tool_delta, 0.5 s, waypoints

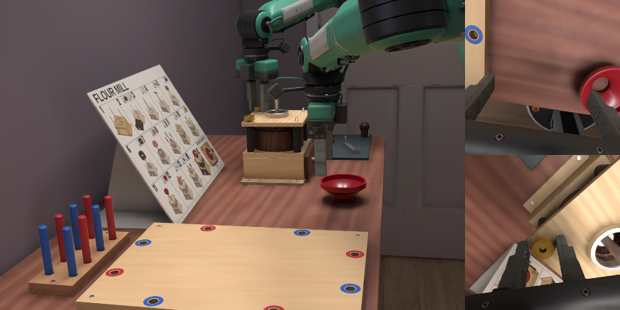R 52 289 1533, 0 100 0, 68 0 -74, 32. L 162 328 1124, 0 100 0, 25 0 97, 110. Base. Camera 1253, -1 26 96, 100 6 0

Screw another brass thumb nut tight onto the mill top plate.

R499500500500500372500 L500500500 B500500500
